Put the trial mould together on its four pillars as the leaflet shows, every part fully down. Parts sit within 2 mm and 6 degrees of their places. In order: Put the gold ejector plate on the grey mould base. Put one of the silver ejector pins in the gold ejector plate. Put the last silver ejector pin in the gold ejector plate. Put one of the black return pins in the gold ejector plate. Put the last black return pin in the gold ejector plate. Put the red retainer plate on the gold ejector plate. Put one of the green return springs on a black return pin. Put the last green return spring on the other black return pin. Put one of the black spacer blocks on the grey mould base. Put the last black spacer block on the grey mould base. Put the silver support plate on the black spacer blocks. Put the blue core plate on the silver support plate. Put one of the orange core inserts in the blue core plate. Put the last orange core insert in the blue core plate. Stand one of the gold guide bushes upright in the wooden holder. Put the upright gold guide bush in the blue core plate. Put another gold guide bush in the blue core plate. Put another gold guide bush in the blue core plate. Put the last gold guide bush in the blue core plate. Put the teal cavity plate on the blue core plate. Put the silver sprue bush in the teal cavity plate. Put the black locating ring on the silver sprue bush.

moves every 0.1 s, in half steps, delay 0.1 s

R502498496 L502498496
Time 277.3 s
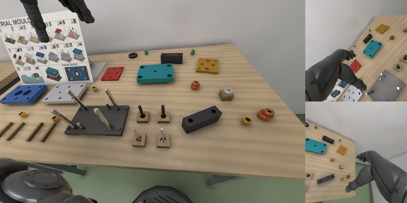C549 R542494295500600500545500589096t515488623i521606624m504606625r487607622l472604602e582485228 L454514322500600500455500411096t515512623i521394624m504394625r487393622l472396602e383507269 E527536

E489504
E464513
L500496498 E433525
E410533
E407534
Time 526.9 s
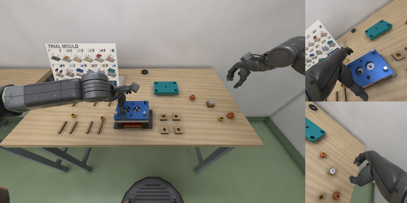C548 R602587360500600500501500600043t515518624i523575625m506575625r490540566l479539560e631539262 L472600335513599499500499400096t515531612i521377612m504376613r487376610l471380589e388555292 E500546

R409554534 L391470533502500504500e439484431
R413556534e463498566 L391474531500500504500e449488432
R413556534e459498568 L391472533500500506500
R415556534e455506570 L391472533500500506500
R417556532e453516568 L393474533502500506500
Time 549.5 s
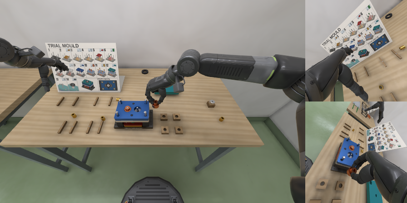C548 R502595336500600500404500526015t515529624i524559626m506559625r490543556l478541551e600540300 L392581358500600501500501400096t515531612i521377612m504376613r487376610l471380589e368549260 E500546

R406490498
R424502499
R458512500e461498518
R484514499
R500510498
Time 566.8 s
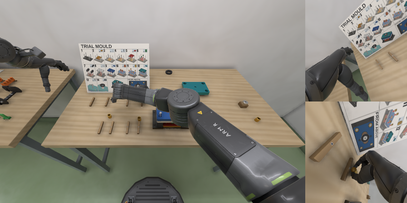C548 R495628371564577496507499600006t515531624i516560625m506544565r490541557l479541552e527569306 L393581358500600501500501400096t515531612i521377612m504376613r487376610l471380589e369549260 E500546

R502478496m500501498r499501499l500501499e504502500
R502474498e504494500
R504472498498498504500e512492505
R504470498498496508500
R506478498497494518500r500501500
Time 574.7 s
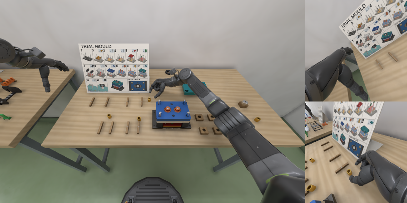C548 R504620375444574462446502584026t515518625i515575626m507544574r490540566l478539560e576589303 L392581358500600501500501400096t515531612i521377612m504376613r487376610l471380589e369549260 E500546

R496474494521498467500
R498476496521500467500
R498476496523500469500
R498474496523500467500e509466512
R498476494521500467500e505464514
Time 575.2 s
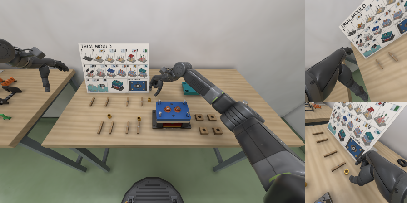C548 R504615375467592478446501584026t515518625i515575626m507544574r490540566l478539560e580583304 L392581358500600501500501400096t515531612i521377612m504376613r487376610l471380589e369549260 E500546

R496476494521498467500
R496478494519498469500
R496480494517500471500
R498484494515500477500
R500490496509500484500
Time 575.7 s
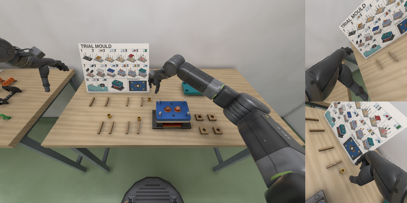C548 R504611375490599493446500584026t515518625i515575626m507544574r490540566l478539560e580575307 L392581358500600501500501400096t515531612i521377612m504376613r487376610l471380589e369549260 E500546

R502492498506500492500
hold
hold
hold
R502488498
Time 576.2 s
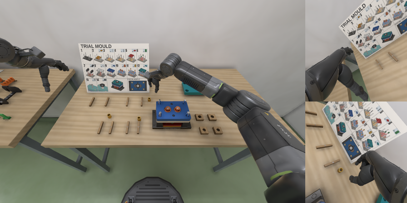C548 R504609375500600500446500584026t515518625i515575626m507544574r490540566l478539560e579574308 L392581358500600501500501400096t515531612i521377612m504376613r487376610l471380589e369549260 E500546

R502478498
R500460498
R502452496
R502454498
R502468498
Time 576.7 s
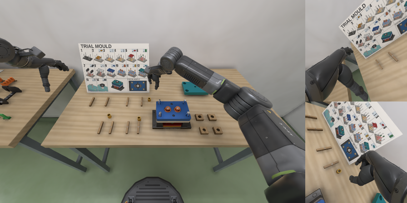C548 R503602375499600500446500584026t515518625i515575626m507544574r490540566l478539560e579571309 L392581358500600501500501400096t515531612i521377612m504376613r487376610l471380589e369549260 E500546

R502484498
hold
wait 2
Rt500499500i500502500m500500501
Rt500493500i501509501m499501509
Rt500482501i504519501m498514535
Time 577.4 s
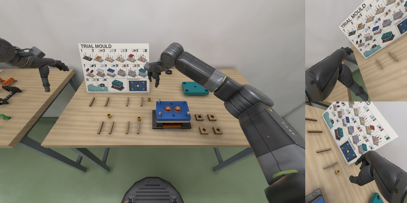C548 R504599375499600500446500584027t515518625i515577626m506544575r490540566l478539560e579569309 L392581358500600501500501400096t515531612i521377612m504376613r487376610l471380589e369549260 E500546

Rt500475499i507524499m499536547
Rt500477498i507519498m499557538
Ri505511498m502543516
Rm502526502
Rm501512499
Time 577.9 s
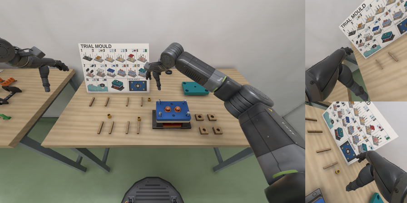C548 R504599375499600500446500584096t515489623i523605625m506597626r490540566l478539560e579569309 L392581358500600501500501400096t515531612i521377612m504376613r487376610l471380589e369549260 E500546

Rt500499500i500501500
hold
hold
R498506496t500502501i500497501m500498500
R494520492t500507502i500492501m500492500
R483546485500504500500t500512501i500488500m500488500
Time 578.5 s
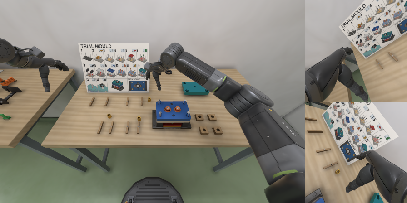C548 R503599375499600500446500584096t515488623i523604625m506606625r490540566l478539560e579569309 L392581358500600501500501400096t515531612i521377612m504376613r487376610l471380589e369549260 E500546

R475566481500506500500t500512500m500488500e490530494
R473578479500506500500t500510500m500488500
R479574481502506500500t500510500i501495499m500488500
R489556486t500513500i501489500m500488500
R496532494500502500500t500511500i500487500m500488500
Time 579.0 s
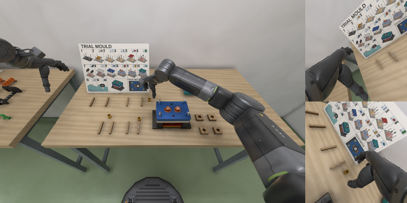C548 R498615371500600500449500586069t515505625i523590625m506587625r490540566l478539560e577577308 L392581358500600501500501400096t515531612i521377612m504376613r487376610l471380589e369549260 E500546

R500512498t500510500i500488500m500495500
Rt500502500i500495500m500495500
Rt500502500i500496500
Rt500499500i500499500m500499500
Rt500508499i499495500m500497499r500500499l501500499
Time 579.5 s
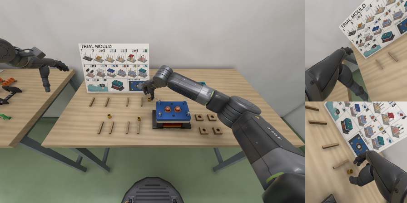C548 R497620371500600500450500587045t515516625i524576625m506576625r490540566l478539560e576579307 L392581358500600501500501400096t515531612i521377612m504376613r487376610l471380589e369549260 E500546

Rt500502500i500499500m500499500r500501500l501500500
Rt500505500i500498500m500497500r500500499
Rt500499500i500502500m500500501r500500501
Rt500499500
R502502498m500501500
R502508498
R502518498r500500499
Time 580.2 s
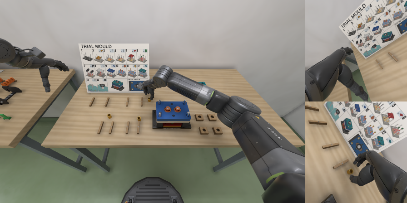C548 R497620371500600500450500587039t515520624i523574625m506574626r490540567l479539560e576579307 L392581358500600501500501400096t515531612i521377612m504376613r487376610l471380589e369549260 E500546

R502528498502500500500
R502530498
R502524498
R502512500
hold
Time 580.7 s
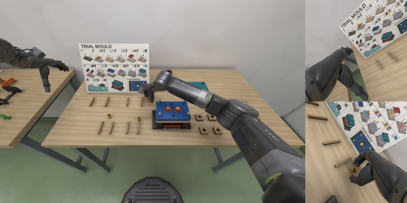C548 R497626371500600500450500587040t515519624i523574625m506574625r490540566l479539560e576582306 L392581358500600501500501400096t515531612i521377612m504376613r487376610l471380589e369549260 E500546

hold
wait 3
Rt500505500i500495500m500495500
hold
Rt500505500i500495500m500495500
Rt500504500i500495500m500495500
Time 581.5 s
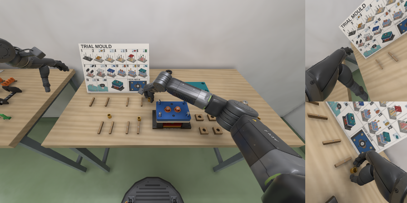C548 R497627371500600500450500587033t515523624i523571625m506570625r490540566l479539560e576583306 L392581358500600501500501400096t515531612i521377612m504376613r487376610l471380589e369549260 E500546

Rt500504500i500495500m500495500
Rt500504500i500495500m500495500
Rt500504500i500495500m500495500
Rt500504500i500495500m500495500
Rt500504500i500495500m500495500
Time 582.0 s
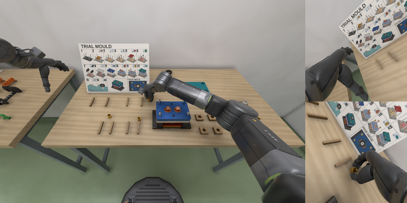C548 R497627371500600500450500587021t515528624i523564625m506564625r490540566l479539560e576583306 L392581358500600501500501400096t515531612i521377612m504376613r487376610l471380589e369549260 E500546

Rt500505500i500495500m500495500
Rt499500500i500499500m500495500
Rt500504499i500498499m500499499
Rt501509497i499496498m500497498r500500498l500501498
Rt501513496i499495498r500500497l500500497
Rt501511497m500496498r500500497
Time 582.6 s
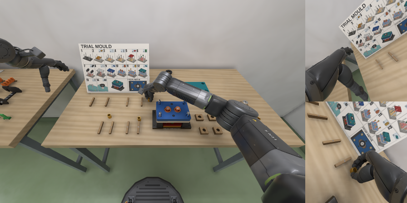C548 R497627371500600500450500587013t515531625i524560625m506559626r490540566l479539559e576583306 L392581358500600501500501400096t515531612i521377612m504376613r487376610l471380589e369549260 E500546

Ri499494498m500495497r500500497l501500497
Rr500500497
Rt500511497m500495498r500500497l501501498
Rr500500497l500500498
R502496498l500500498
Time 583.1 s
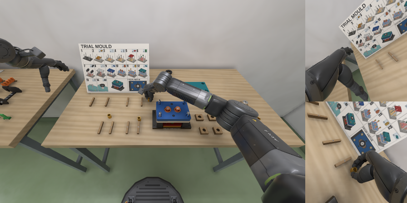C548 R497627371500600500450500587012t515532624i524560625m506558625r490540561l479540555e576583306 L392581358500600501500501400096t515531612i521377612m504376613r487376610l471380589e369549260 E500546

R502488496t501512497r500501497l500500498
R504474496m500494498l500501498
R516452489
R531434479e536468500
R558430463m499494497r499501499l500501499
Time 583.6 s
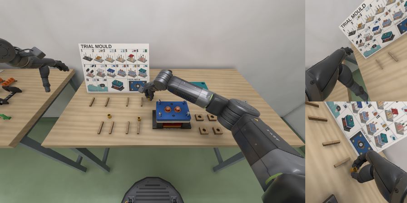C548 R498623370500600500450500587012t515532624i524560625m507559626r490541557l479540552e577581306 L392581358500600501500501400096t515531612i521377612m504376613r487376610l471380589e369549260 E500546

R578434450
R590440444
R591442442r500502499
R591442442
R591442440
